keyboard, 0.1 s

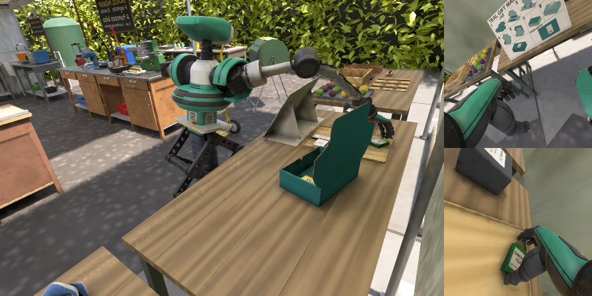R 691 588 1104, 8 97 -21, 92 1 39, 86, tips 15 -2 125, 21 97 125, 4 99 126, -13 98 122, -28 98 105. L 30 475 1721, -1 100 -1, -93 0 36, 62, tips 15 -9 124, 21 -85 125, 4 -85 125, -13 -86 122, -27 -88 109. Base. Camera 618, -4 46 89, 100 9 0

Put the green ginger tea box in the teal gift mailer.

R> f1 x6 thumb 0 -1 0 index 0 -1 0
